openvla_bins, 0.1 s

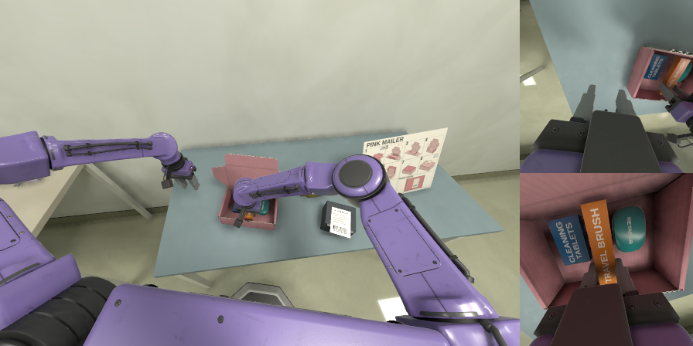R -43 170 748, 2 52 85, 99 11 -9, 33. L -273 49 681, 9 63 78, 99 5 -15, 40. Base. Camera 747, 0 -62 -79

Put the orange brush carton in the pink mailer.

128 129 132 128 128 128 78 128 128 128 128 128 128 109 128 128 128
